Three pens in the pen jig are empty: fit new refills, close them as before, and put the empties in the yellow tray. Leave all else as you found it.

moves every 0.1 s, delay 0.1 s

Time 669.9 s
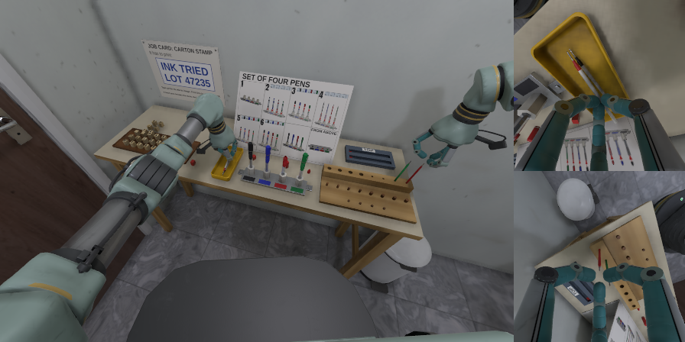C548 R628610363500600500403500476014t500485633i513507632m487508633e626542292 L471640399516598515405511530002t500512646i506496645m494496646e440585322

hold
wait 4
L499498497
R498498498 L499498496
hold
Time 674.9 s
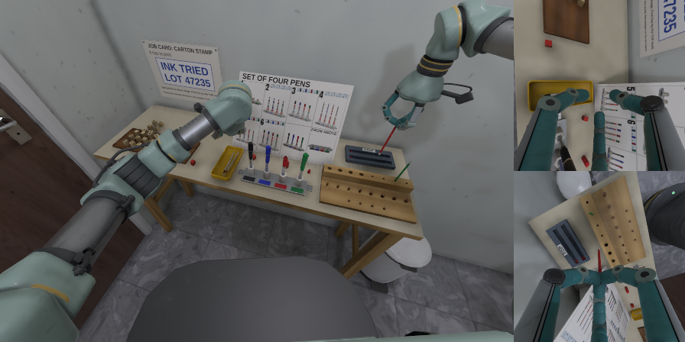C548 R591586376500600500406500466000t500494632i507504632m493504632e608527308 L473603396476571566492431572036t500526646i522487646m477487646e429582322

R411489505500496500500 L532490439509552528500
R411489505500496500500 L537502430511555526500
R411489505500495500500 L539509426514555526500
R411489503500495501500 L541512425520553528500
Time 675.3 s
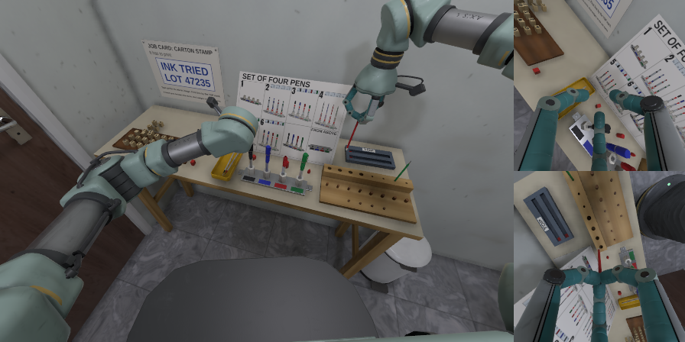C548 R564583379501600500408501462000t500494632i507504632m493504632e595524317 L483599379496557582551430551036t500526646i522487646m477487646e418584319

R413489499500495501500 L542516429525550529500
R417490491500495501500 L544526446530545529500
R423491483500496500500t500504497i493496495m506496496 L544537466534540529500
R436499479500496500500 L542549490538534529500
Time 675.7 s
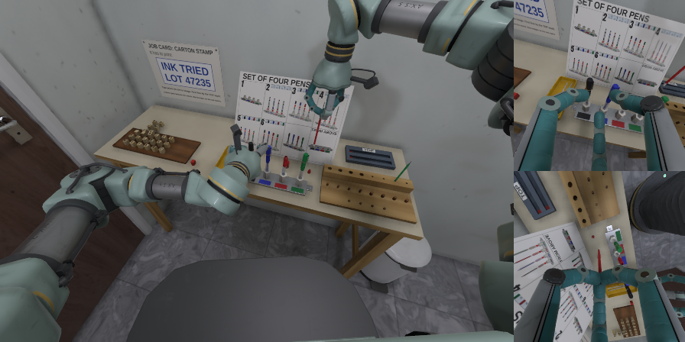C548 R537580379500600500410500457000t500494632i507504632m493504632e580522323 L498604359527537589584446497036t500526646i523487646m477487646e413586317

R452509479 L540557508542530529500
R470513484500498501500 L534558517541524526500
R484510490 L527552517535518521500
L518538512524512514500
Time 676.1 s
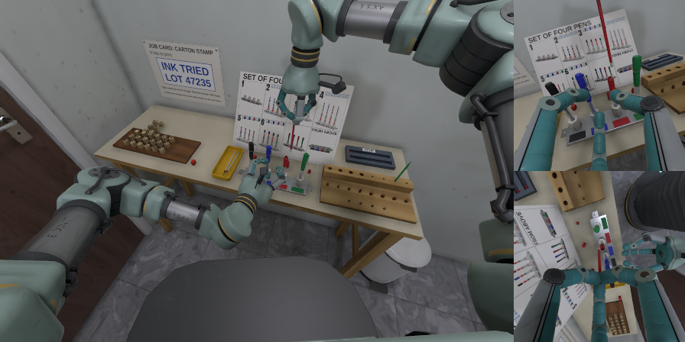C548 R523582373500600500411500454000t500494632i507504632m493504632e575523326 L511620361547509588588484455036t500526646i523487646m477487646e420589318

L510522506
L504509502506503503500
hold
hold
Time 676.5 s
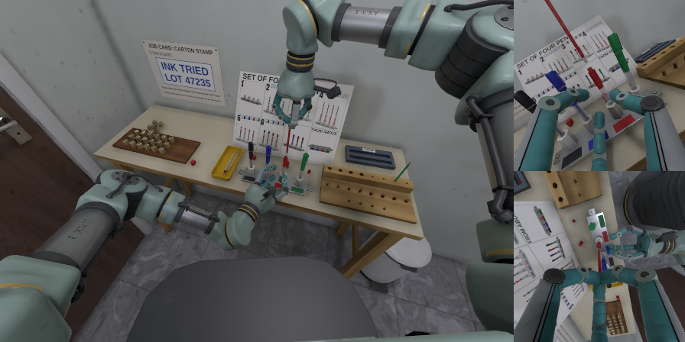C548 R521583372500600500411500454000t500494632i507504632m493504632e574524325 L514627363553500585585499447036t500526646i523487646m477487646e423591317

hold
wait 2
R500499499
R501499499 L500498501
L500499501
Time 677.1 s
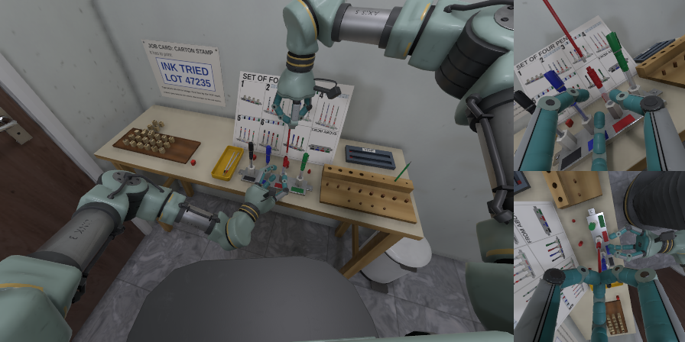C548 R521583373500600500411500454000t500494632i507504632m493504632e575524326 L514628363553500585585500447036t500526646i523487646m477487646e423591318

hold
hold
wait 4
Ri492496494
hold
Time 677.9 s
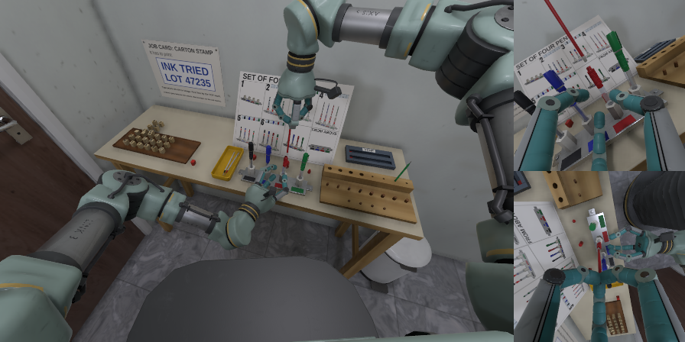C548 R522583373500600500411500454000t500494632i507504632m493504632e575524326 L514628364553500585585500447036t500526646i523487646m477487646e423591318

hold
R499501498
R498503498
R498505498
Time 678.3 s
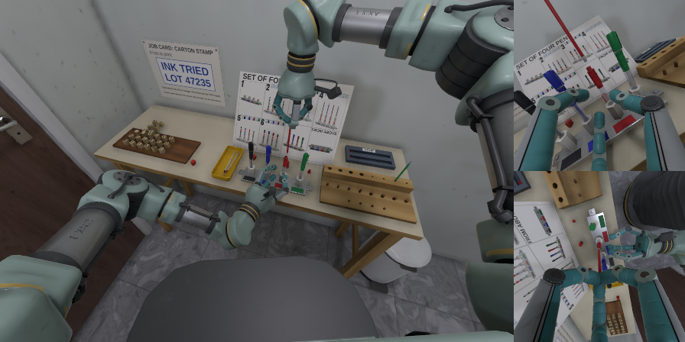C548 R522584373500600500411500454000t500494632i507504632m493504632e575524326 L514628364553500585585500447036t500526646i523487646m477487646e423591318

R498506498
R499506498
R499506498
R500504499
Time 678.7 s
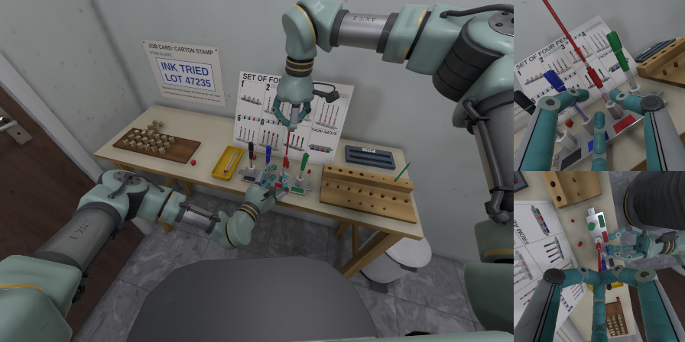C548 R521586373500600500411500454000t500494632i507504632m493504632e575525326 L514628364553500585585500447036t500526646i523487646m477487646e423591318

hold
Rm505497497
hold
hold
R500515498
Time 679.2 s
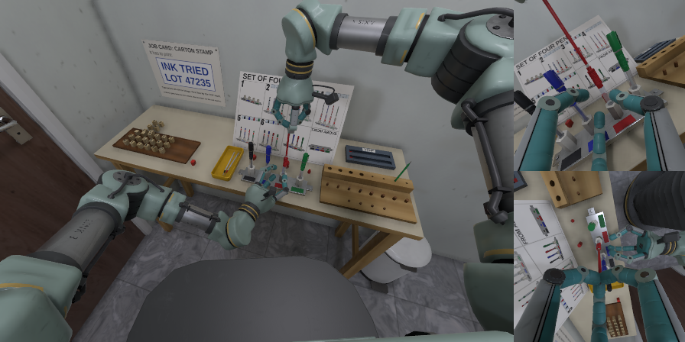C548 R521587373500600500411500454000t500494632i507504632m493504632e575526326 L514628364553500585585500447036t500526646i523487646m477487646e423591318

R501532499
R501548499
R502553500
R502553499
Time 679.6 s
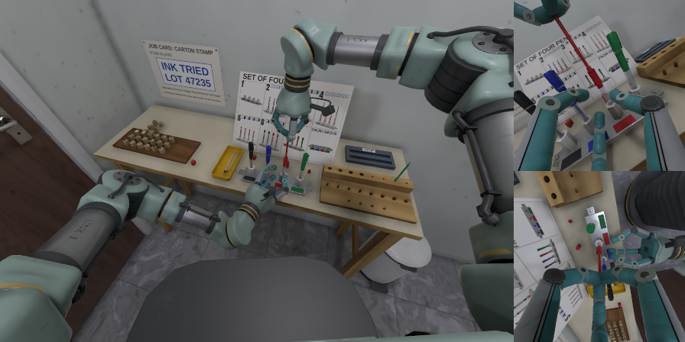C548 R522599373500600500411500454000t500494632i507504632m493504632e576533328 L514628364553500585585500447036t500526646i523487646m477487646e424591318

R502548499 L500498499
R501539498
R500529498
R500517498
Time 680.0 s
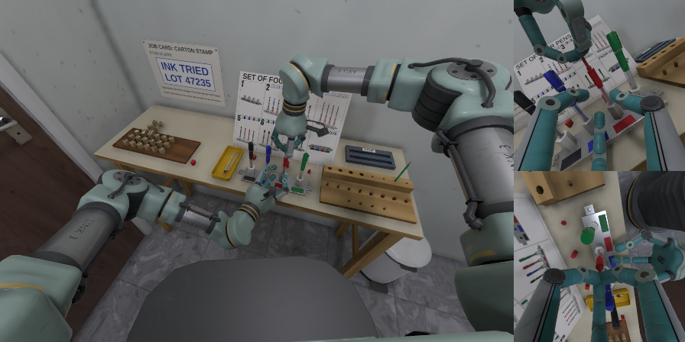C548 R522613373500600500411499454000t500494632i507504632m493504633e577542329 L514628364553500585585500447036t500526646i523487646m477487646e423591318

hold
hold
hold
hold
